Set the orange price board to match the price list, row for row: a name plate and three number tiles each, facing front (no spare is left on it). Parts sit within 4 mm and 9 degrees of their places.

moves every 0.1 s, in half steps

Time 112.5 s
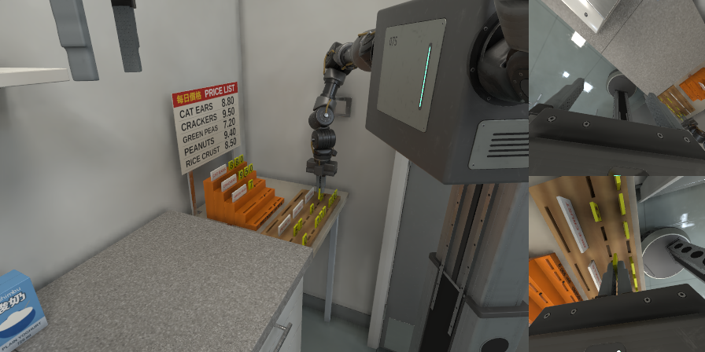C522 R549632531499600500589501454005e569510559 L456505340500600500497500600110e516434316

R399448532
R395456534
R392462536
R392466536
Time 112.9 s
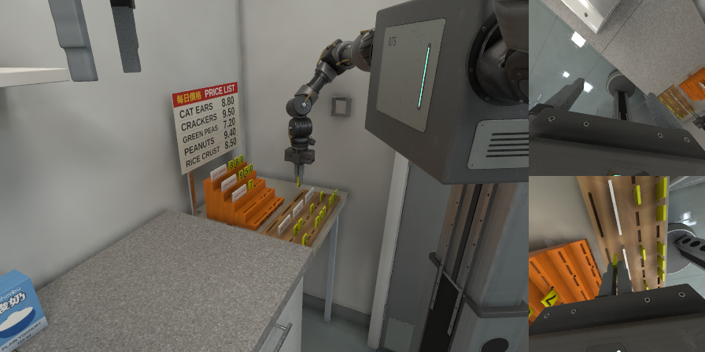C522 R528623538500600500589500454005e567508559 L456505341500600500497500600110e516434316

R392470536
R392474536
R391478535
R391484535
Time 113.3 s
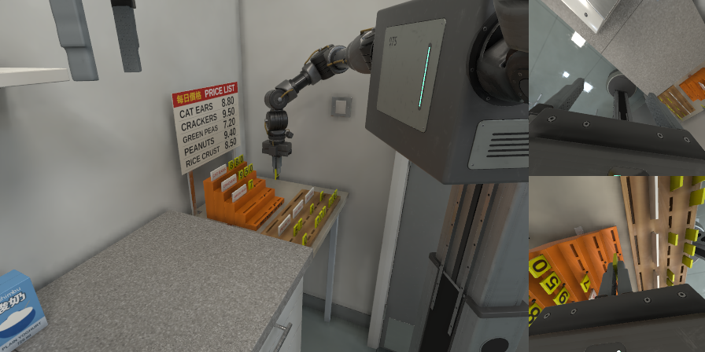C522 R506618546500600499589500454005e557512557 L456505341500600500497500600110e516434316

R394490535e423518475
R404496531
R420504525
R450522516
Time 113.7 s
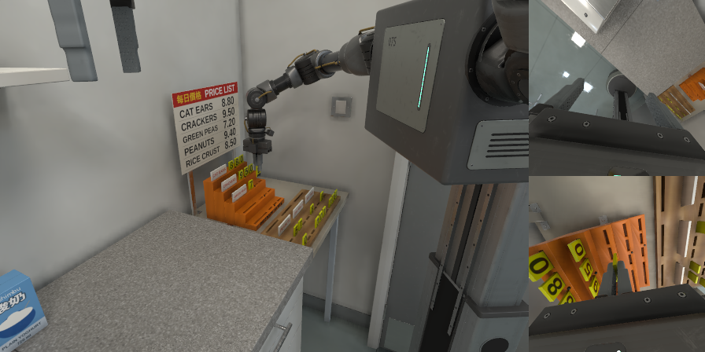C522 R488618553500600499589500454005e541516552 L456505341500600500497500600110e516434316

R476538509
R494544503
R501536501
R501522501
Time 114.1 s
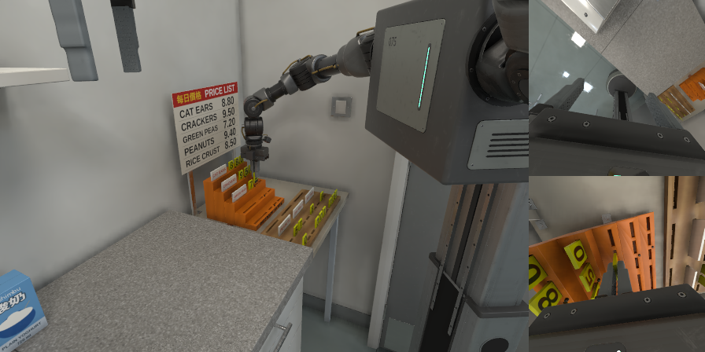C522 R486626554500600500589500454005e536521549 L456505341500600500497500600110e516434316

R500508500
hold
hold
hold
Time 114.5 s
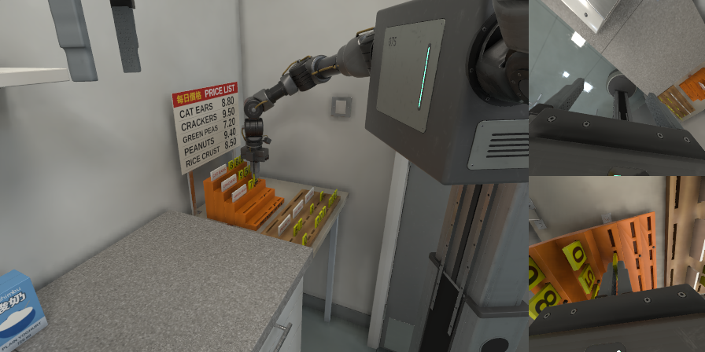C522 R486626553500600500589500454005e536521549 L456505340500600500497500600110e516434316

R500506500
R500510500
R500516500
R500516500
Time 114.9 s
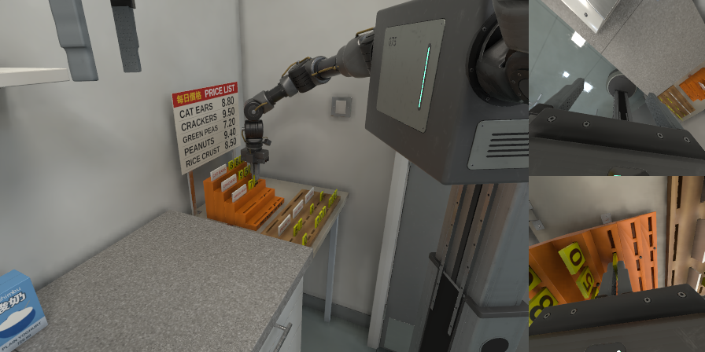C522 R486629554500600500589500454005e536523548 L456505341500600500497500600110e516434316

R500516500
R499514499
hold
hold
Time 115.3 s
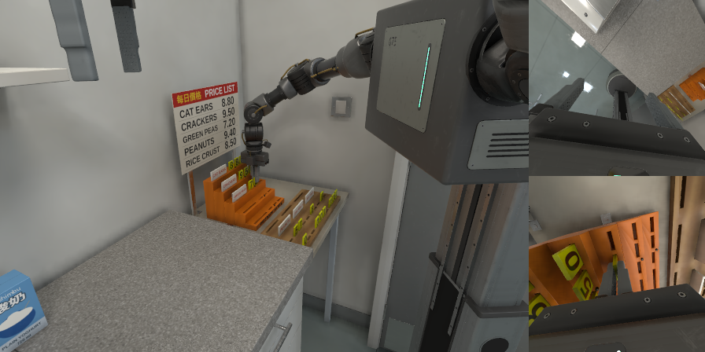C522 R486631554500600500589500454005e535524547 L456505341500600500497500600110e516434316

R501500499
hold
R501500499500500500519
hold
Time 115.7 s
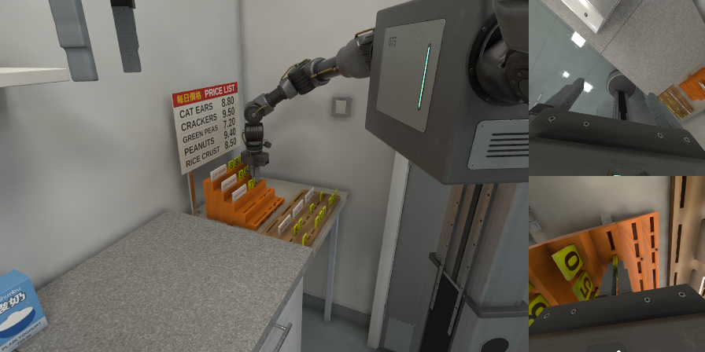C522 R486631554500600500589501454005e535524547 L456505341500600500497500600110e516434316

hold
hold
R500500500
hold
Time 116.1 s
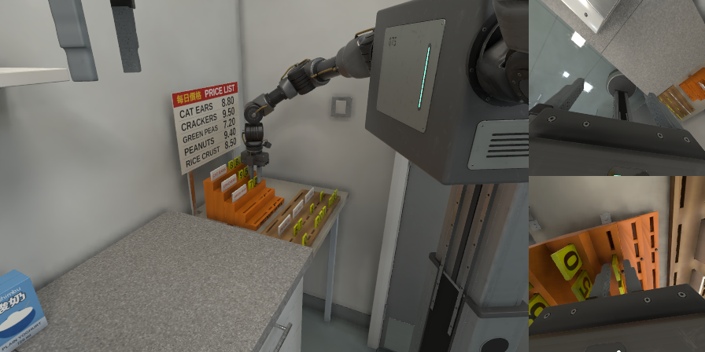C522 R486631553500600500589500454024e535524547 L456505341500600500497500600110e516434316

R500498500
R500484500
R500466500
R503448497
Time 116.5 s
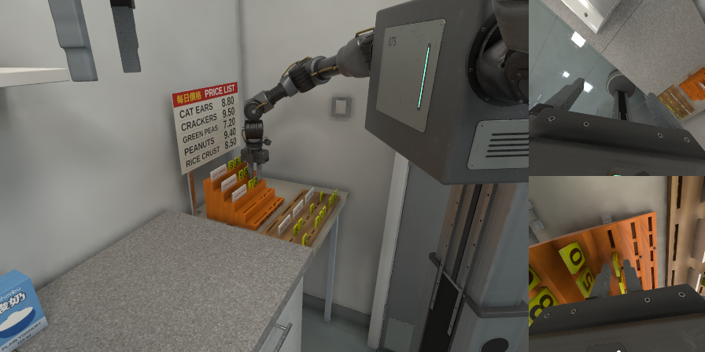C522 R486627553500600500589500454024e536522548 L456505341500600500497500600110e516434316

R509438492
R529444473
R552460453
R571480438
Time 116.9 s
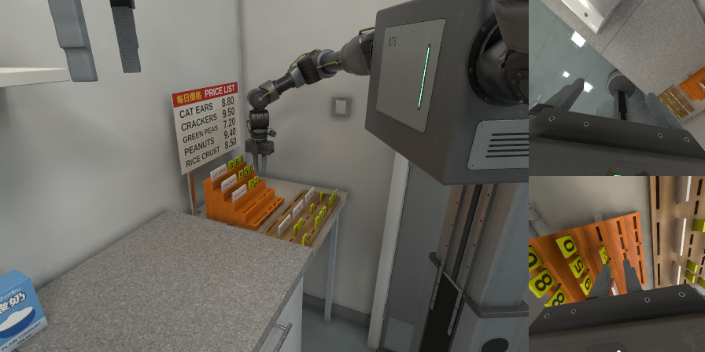C522 R493617547499600500589501454024e543516553 L456505341500600500497500600110e516434316

R579496430
R584508426
R581514426
R580520427
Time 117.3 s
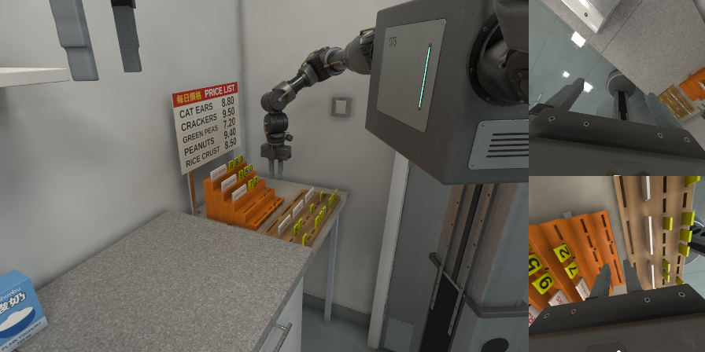C522 R509618531499600501589501454024e552514556 L456505341500600500497500600110e516434316

R580524427
R581528426
R580532427
R578536428
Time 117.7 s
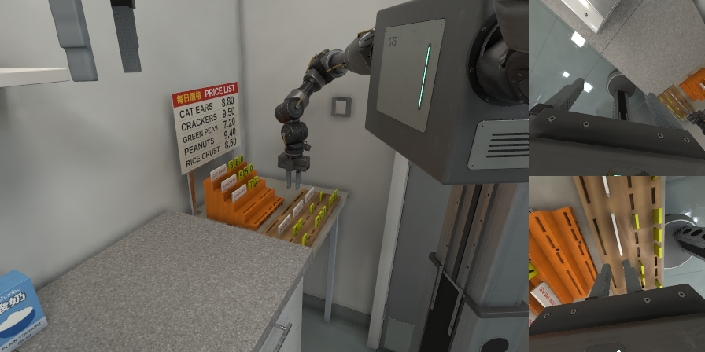C522 R525624516500600500589501454024e555517556 L456505341500600500497500600110e516434316

R575540431
R574546432e482542486
R569552436e479548484
R558558447e482554481
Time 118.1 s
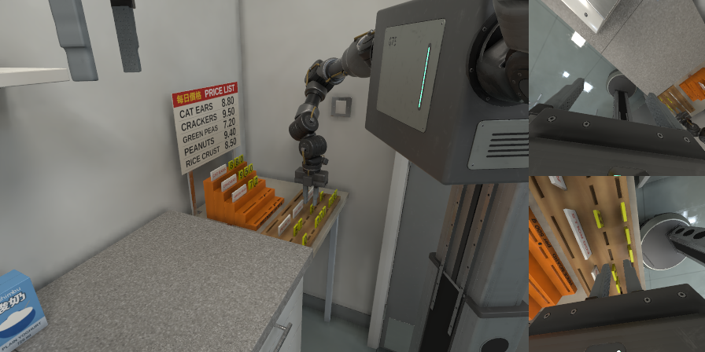C522 R539634502500600500589500454024e551525553 L456505341500600500497500600110e516434316

R544562462e487554480
R524564478
R509560492
R501548499
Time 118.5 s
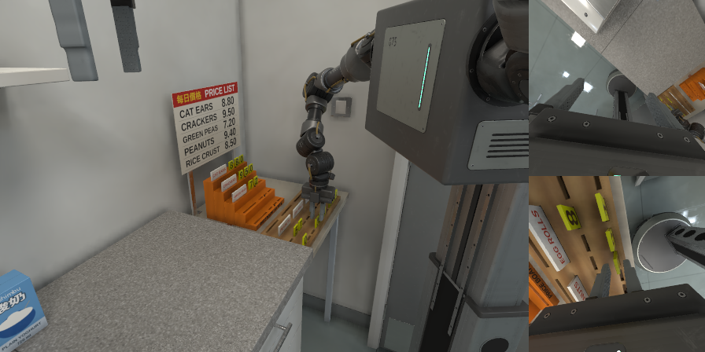C522 R544647498500600500589500454024e549535549 L456505341500600500497500600110e516434316

R499530501
R499514499
R500504500
hold
hold
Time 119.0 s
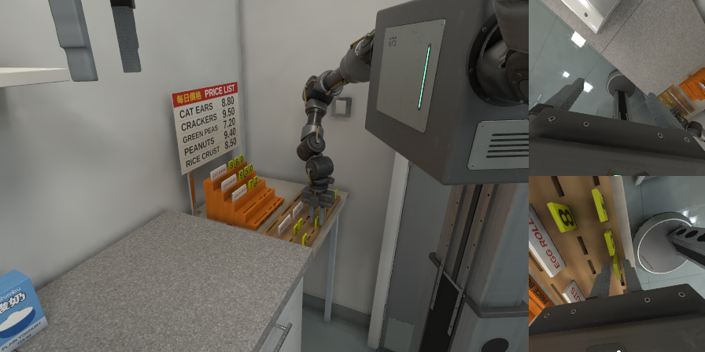C522 R543650498500600500589500454024e548538548 L456505341500600500497500600110e516434316

R500498500500500500476
hold
hold
R500500500
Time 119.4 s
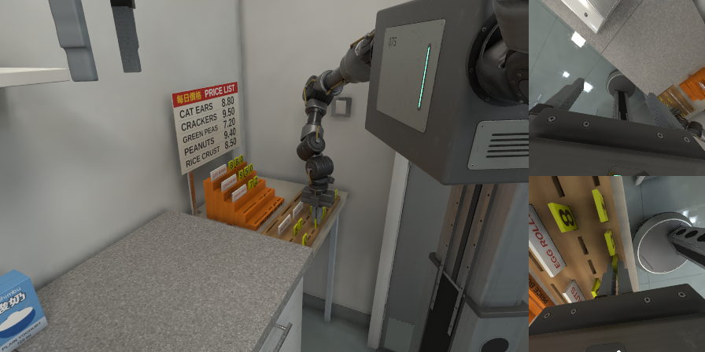C522 R543650498500600500589500454006e549538548 L456505341500600500497500600110e516434316

hold
hold
R500490500
R500474500
R497456503
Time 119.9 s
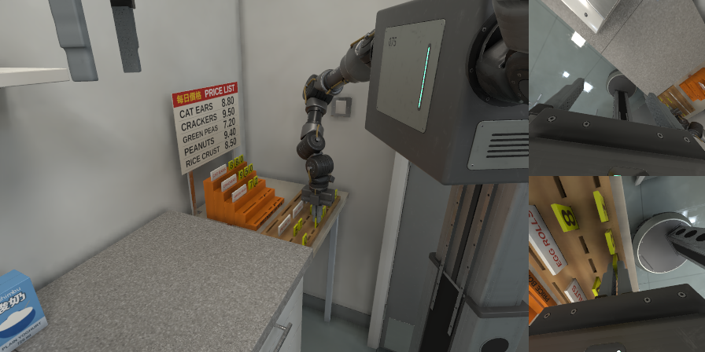C522 R543647498500600500589500454005e549536549 L456505341500600500497500600110e516434316

R493448510
R478444526
R458442549
R440444568
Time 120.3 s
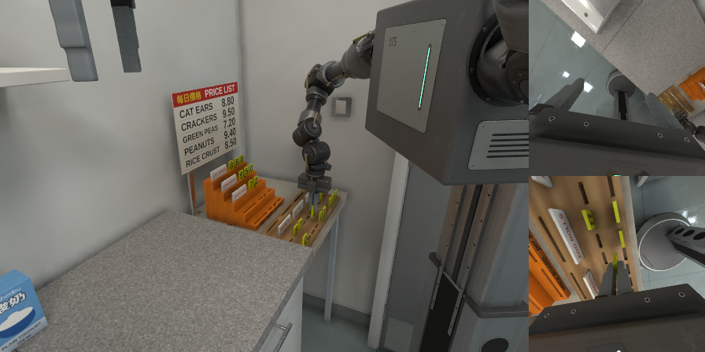C522 R539636504500600500589500454005e552527553 L456505340500600500497500600110e516434316

R431450579
R427454583
R427458583
R427460583
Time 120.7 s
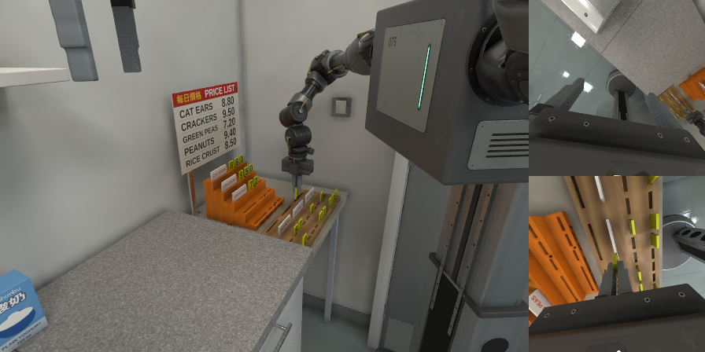C522 R527627518500600500589500454005e556516556 L456505341500600500497500600110e516434316

R426464585
R426466585
R426468585
R426470585
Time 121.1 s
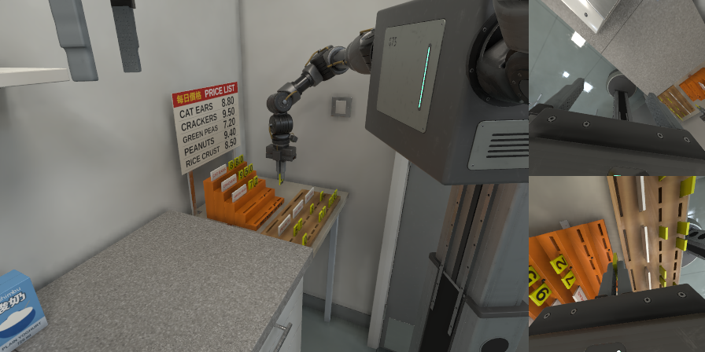C522 R512620536500600500589500454005e556513557 L456505340500600500497500600110e516434316

R424474586
R427480583
R432486576e455504484
R445496561
